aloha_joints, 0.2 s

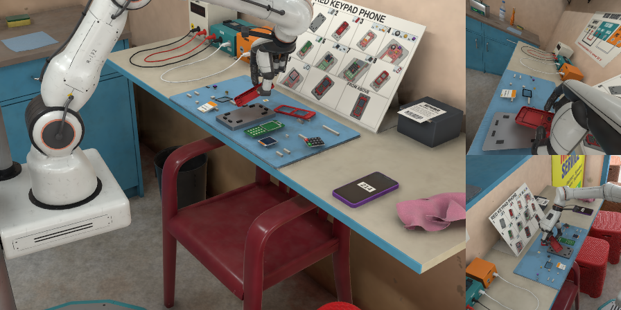R joints 4 28 85 15 86 -116, 632 100 78, -13 4 -99, 26 97 1, 25, tips 23 36 155, 24 100 157, 9 64 89, -14 61 79, -31 59 72. Torso joints 449. Base. Camera -131 -1332 791, 37 79 -49, 90 -44 -2
[0.077, 0.481, 1.484, 0.270, 1.499, -2.029, 0.18, 0.023, 0.036, 0.155, 0.024, 0.100, 0.157, 0.009, 0.064, 0.089, -0.014, 0.061, 0.079, -0.031, 0.059, 0.072, 0.449, 0.000, 0.000, 0.000]

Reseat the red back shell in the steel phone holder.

[0.076, 0.597, 1.342, 0.137, 1.731, -2.127, 0.07, 0.024, 0.041, 0.154, 0.024, 0.095, 0.155, 0.009, 0.064, 0.088, -0.015, 0.061, 0.079, -0.030, 0.059, 0.073, 0.449, 0.000, 0.000, 0.000]
